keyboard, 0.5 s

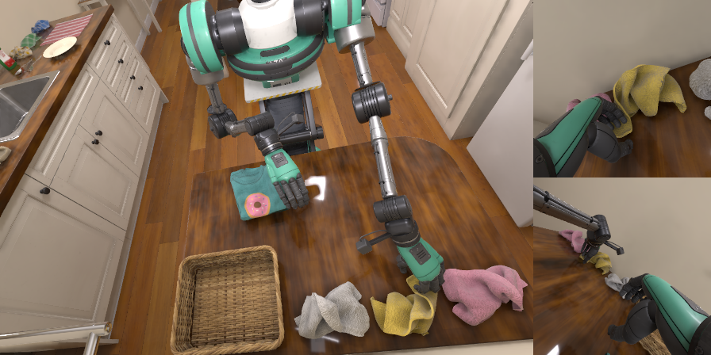R -43 636 358, 14 92 -35, 37 -38 -85, 57, tips 15 11 125, 21 82 125, 4 83 125, -12 84 121, -28 85 109. L 218 754 150, 4 100 -7, -54 8 84, 31, tips 15 -24 124, 21 -70 125, 4 -70 125, -13 -70 121, -27 -72 109. Base. Camera 1556, -17 82 55, 98 20 0

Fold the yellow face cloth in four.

L> d3 f4 s1 k1 e1
